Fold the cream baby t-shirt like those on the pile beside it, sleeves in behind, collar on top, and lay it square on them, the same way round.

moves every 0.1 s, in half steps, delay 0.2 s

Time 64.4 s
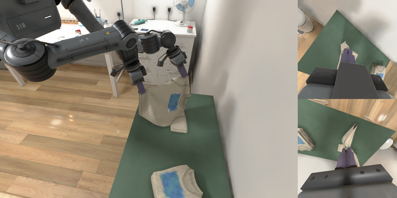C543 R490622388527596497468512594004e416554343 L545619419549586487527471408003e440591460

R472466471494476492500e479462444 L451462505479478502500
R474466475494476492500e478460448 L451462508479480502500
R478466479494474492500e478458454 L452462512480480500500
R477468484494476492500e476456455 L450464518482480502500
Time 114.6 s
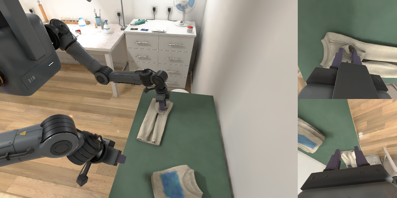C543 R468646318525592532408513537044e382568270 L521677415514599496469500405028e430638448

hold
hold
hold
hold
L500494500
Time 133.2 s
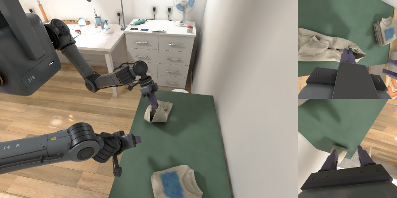C543 R481650340527578557409539490062e393573275 L508647388535585460471470409004e417642434

R512504520503486491500 L506492517494500500500
R518508534504480487500 L509490528489500500500e501494493
R512506525504486493500 L505494518e506492494
L502496504497500500500e510492501
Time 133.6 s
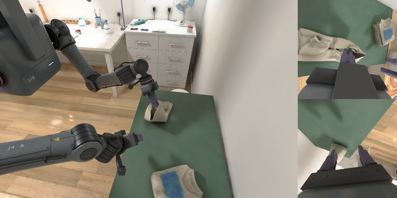C543 R483651342526576559411543484066e396574277 L509646390535583458471467410004e418641434

R501500499500498497503 L500500500499498501500e511494503
R507504515503488491500 L503498514493498502500e508494500
R515508536507478487504 L509492528489498500500e504496496
R524510548507476481500 L512490536486498500500e501494493
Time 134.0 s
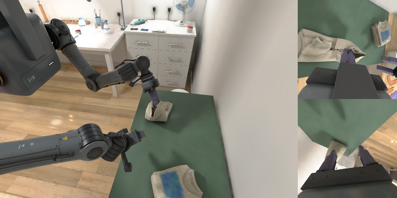C543 R484651345525574562414547480069e398575278 L509645392535582455471464411004e420640434

R525508546507480479503 L512490536486498500500e506492494
R525510543506484476500 L511494532486500500500e508492497
R525510546508486474503 L509496531486500500500e513492501
R525510546508488474500 L509498531487500505500
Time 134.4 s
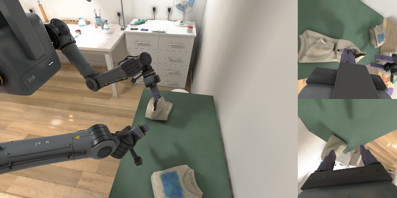C543 R489653354524567570426559469076e404578283 L512643400536577447472454416004e421638432

R525510546509488476503 L509498531489502509500
R524510545509488476500 L511502529489504509500
R522510546508488474503 L509504528490504507500
R522512543508488474500e519526524 L508506527490502507500
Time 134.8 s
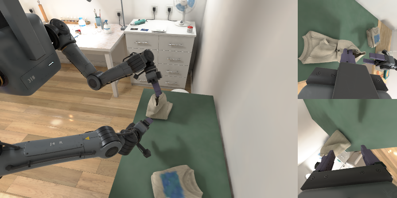C543 R495656364529558576442574466082e408585286 L514643406532573439474445421004e424636434

R522512543508488477503e525526529 L508508527490502507500
R521510542507488479500e522528529 L508506524490504507500
R519510541507490479500e518528528 L508506524492502506500
R518510539507490479500 L506508522492502506500
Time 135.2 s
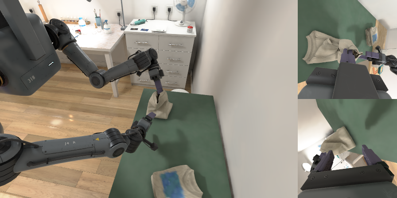C543 R500658374531548582460585465088e413591292 L516644412526570433475438426003e428634436

R516510538507490481504 L506510520492502506500
R515510536507490481500 L506508517494502506500
R515508534505492483500 L506506517494502506500
R514510532504492484500 L506506514494502503500
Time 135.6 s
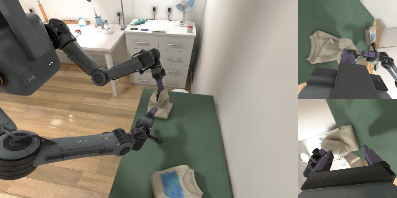C543 R504660383531539587477591467092e416597299 L517646416522567429477433430003e430632437

R512508528505492486500 L505506513494502503500
R506506517504496490500
R503502506 L500502503
hold
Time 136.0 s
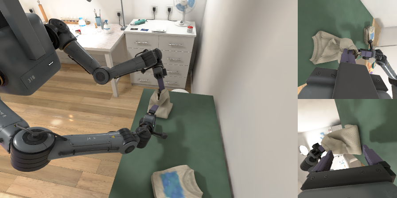C543 R507662389529533590489594469092e419602305 L519647420519565426478429433003e432631439

hold
hold
hold
hold
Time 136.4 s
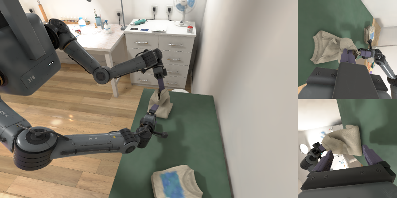C543 R507662390530532590490595469092e419602305 L519647420519565426478429433003e432631438

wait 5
R500502500 L500498500
R500504503503500500500 L501496501501498499500
R502506504 L500494503
R502508507504500498500 L499492501500498497500
R502510507504500498500 L500490503500496494500
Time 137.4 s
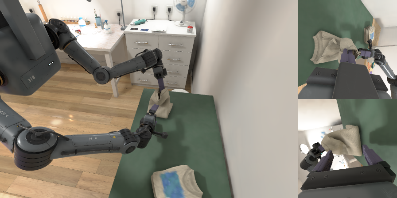C543 R507663390530531590490595470092e419603306 L519647420520565427478430432003e432631439

R500512508504500498500 L500490503501496496500
R502508510504500498500 L499490504501496496500
R503508511504500498500 L502488504501496496500
R505506513507500498500 L500490503501498496500
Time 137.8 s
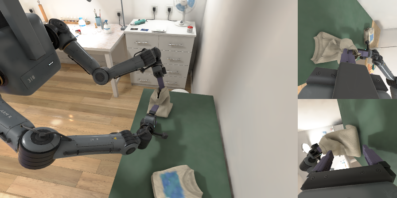C543 R507665392530528591491596473092e419606308 L518645420523565428477431431003e430632438

R505506513507500498500 L500490503501498496500
R505504515504500498500 L500494503
R505502515504500498500 L501496501501498499500
L501498501
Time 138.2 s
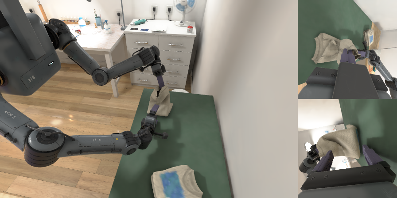C543 R508666394530524592492597477092e419610312 L519643421527565429476433430003e430633438

hold
hold
R500500500
hold
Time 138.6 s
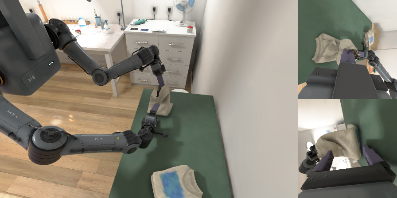C543 R509666396530522593493597479092e419611313 L519642421528565429477433429003e430633438

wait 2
L500498500
L500496503499498499500
L502492507
L502492507500498497500
R500500503 L503490508500498497500
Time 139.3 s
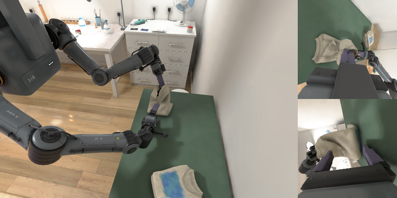C543 R509666396530522593493597479092e419611313 L519642422529565429477433429003e430633438

R502500507 L503490508499498499500
R503500511 L502488510497498497500
R505500513 L502488510498496496500
R505500513 L503490508
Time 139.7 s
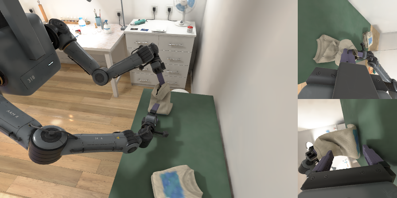C543 R509666397530522593493597479092e420611314 L519639424531563429477433430003e430633439

R503500514 L502492507500498497500
R506500517501500499500 L502492507
R505500518
R505502518 L500498503
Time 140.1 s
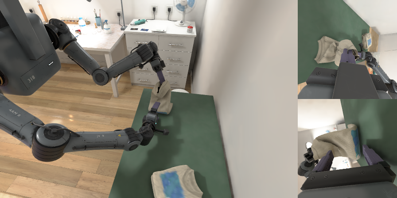C543 R510666401530522593493598479092e421612317 L520637425534563430476433429003e430633439

R506500517
R506500517
R506500517
R505500518
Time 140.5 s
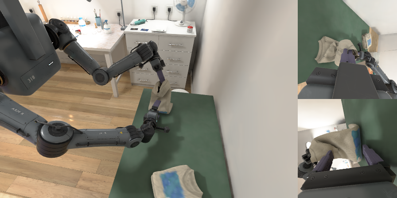C543 R512666404531522593494598479092e422613320 L520637426534563430476433429003e430633439

R506500517
R505500515
R502500513503500500500
R503500508
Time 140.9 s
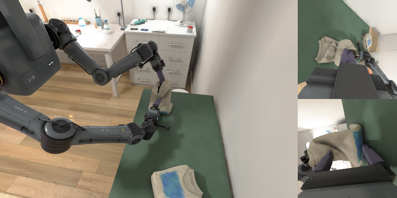C543 R513666408531522593494598479092e423613324 L520637426534563430476433429003e430633439

R503500506
R502500504
hold
hold
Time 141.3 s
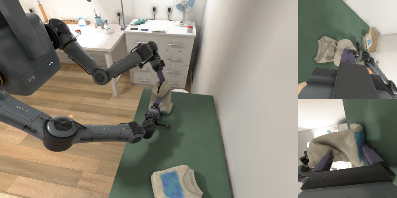C543 R513666410531521593494598481092e423614325 L520637426534563430476433429003e430633439

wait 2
L501504499
L500508497499500501500
L498512496497502503500
L498516496499504504500
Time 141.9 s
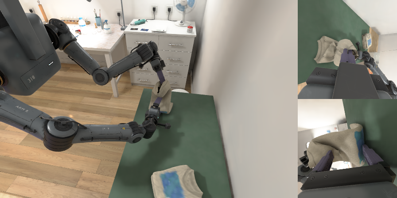C543 R513666410531521593494598480092e423614325 L520638426534562430477433430003e430633439

L498518496499504504500
L500520497499504504500e504500507
L500522497497504506500
L499522499497504506500
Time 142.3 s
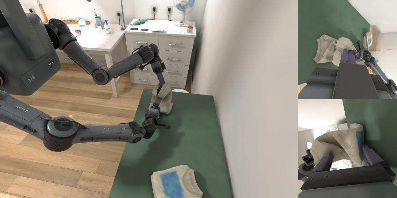C543 R513666410531521593494598480092e423614325 L519642425529563428477431431003e430633439

L499522499497506506500
L499524499499506507500
L501524501499504507500
L501524501496504507500
